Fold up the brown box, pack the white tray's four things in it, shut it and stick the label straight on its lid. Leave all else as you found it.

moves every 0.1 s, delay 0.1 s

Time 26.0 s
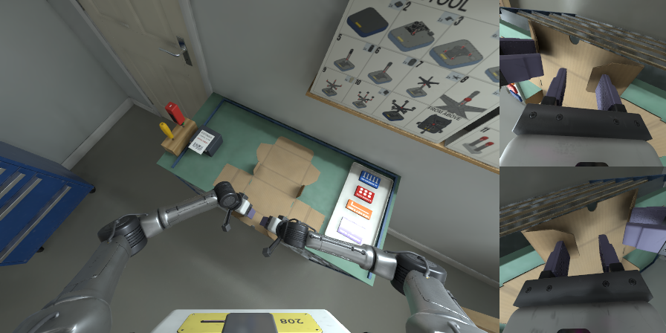C569 R522706263456587524424450542050e616642225 L503706274543587475424550542050e413643249 E500569

L501506499
hold
L500502499
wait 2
R502481499496500496500 L499484500503500504500
R505461500490499492497 L497467501507500509497
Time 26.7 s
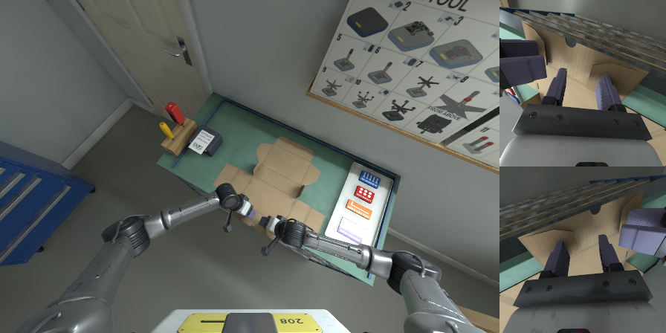C569 R523705263458588522423453543050e616642226 L503705274541588476423547542050e413643249 E500569

R515453508481497494500 L496463505512498506500
R526458516474495499494 L495472507517497501494
R535469523471495503500 L493479507524496497500
R538479527471494504497 L491481508529495496497
R539489533470495504500 L486484510532494496500e476500474
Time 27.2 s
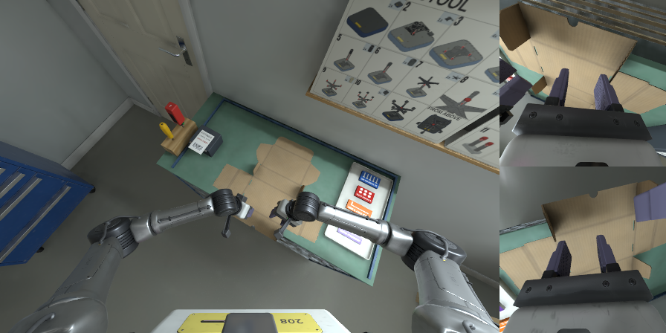C569 R536687271460590480418475552042e624628242 L499690277539591511419529551041e404641246 E500569

R540494537470495504497 L483486512533494495500
R539500539470495504500 L480493512534494495500
R537504537470494504497 L479499510533493496495
R530508532474495504500 L484505508529494497500
R524510528478496503500 L490508506525496497500
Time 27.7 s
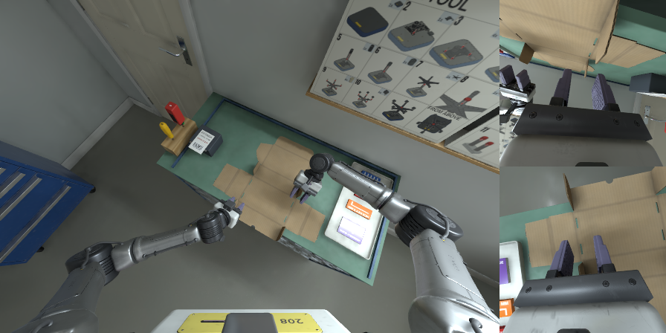C569 R555687290458564436414496551036e616625257 L490687282541567562414505551036e396644226 E500569

R520512525481496502500 L494509505522496497500e511515455
R513509517487497501500 L496508502515497498500e512513462
R505504506
R502502500 L499501501502500500500
R501501500500500499500
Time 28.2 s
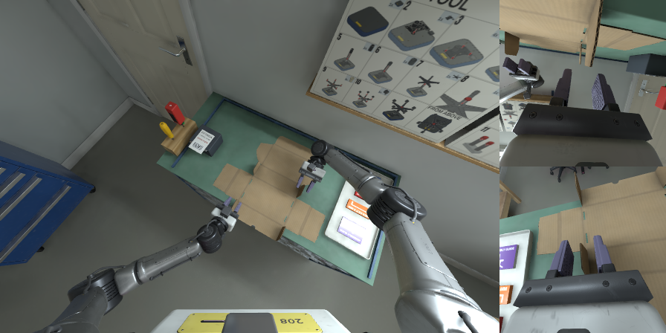C569 R561690297459550423412503548036e604627266 L489690284541550576413497549036e399648212 E500569

hold
R499501499500500500497 L500501499500499500497
R499507499500500500497 L501508501
R499516497 L503517503500500500496
R498523495 L503523505
